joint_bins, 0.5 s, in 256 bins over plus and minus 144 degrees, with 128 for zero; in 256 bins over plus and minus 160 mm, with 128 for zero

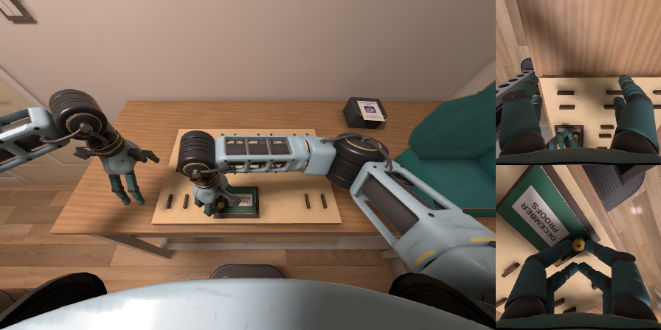R joints 70 1 -85 99 -110 98 132, 324 93 56, 1 -1 -100, -81 58 -1, 13, tips 19 -14 131, 19 16 131, -19 7 128, -19 -7 128. L joints 91 80 -92 129 -91 89 48, 368 294 110, 0 0 -100, 100 -1 0, 112, tips 19 65 131, 19 -65 131, -19 -66 131, -19 65 131. Torso joints 691. Base. Head 0 56. Camera 124 2 539, 56 0 -83, 0 -100 0

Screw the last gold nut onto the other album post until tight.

131 127 126 128 130 127 104 65 128 120 128 128 134 128 128 140 130 128 116 130 128 128 128 128 128 128 128 255 128 128 128 128 128 128 128 128 128 128 128 128 128 128 128 128 128 128
